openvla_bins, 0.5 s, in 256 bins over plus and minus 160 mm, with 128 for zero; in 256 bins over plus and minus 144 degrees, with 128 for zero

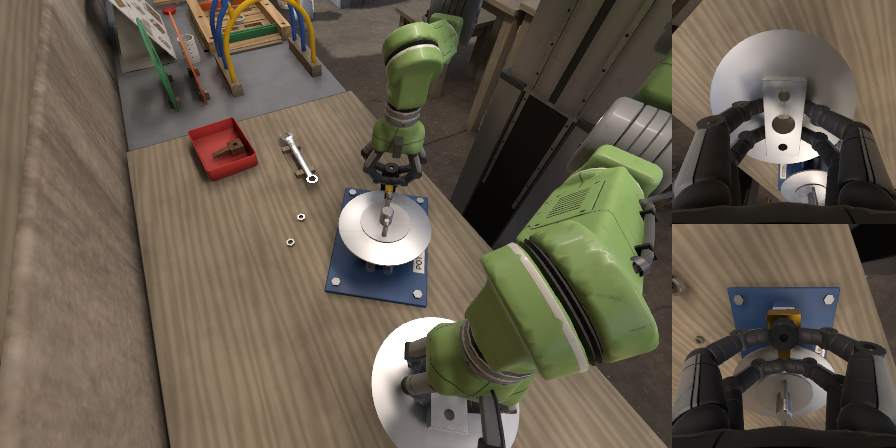R 113 -95 697, 0 60 80, 99 11 -9, 23, tips 19 -19 131, 18 20 131, -18 5 130, -18 -6 130. L 134 194 406, 0 59 80, -99 -13 10, 35, tips 18 25 146, 18 -26 146, -18 -26 146, -18 25 146. Base. Camera 1416, 0 -60 -80

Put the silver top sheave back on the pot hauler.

117 119 134 128 161 173 15 128 128 128 128 128 128 128 128 128 128 128 128 128 128 128 128 128 128 40 128 128 128 128 128 128 128 128 128 128 128 128 128 128 128
